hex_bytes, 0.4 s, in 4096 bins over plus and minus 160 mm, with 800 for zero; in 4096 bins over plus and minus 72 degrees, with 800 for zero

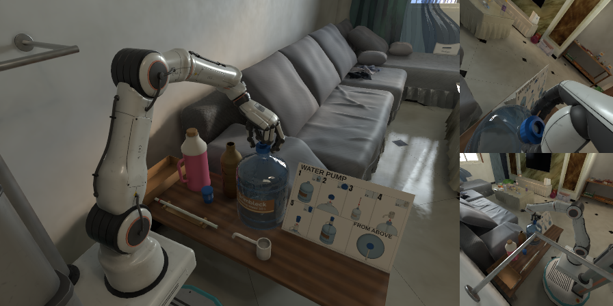R 105 566 922, -2 100 -1, 93 1 -37, 62, tips 22 25 177, 34 108 178, 9 108 178, -14 57 93, -30 55 84. Camera 1415, -2 54 84, 100 5 0

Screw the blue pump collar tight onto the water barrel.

8048018168707CA4688B5800800800800800800800800800800800800800800800
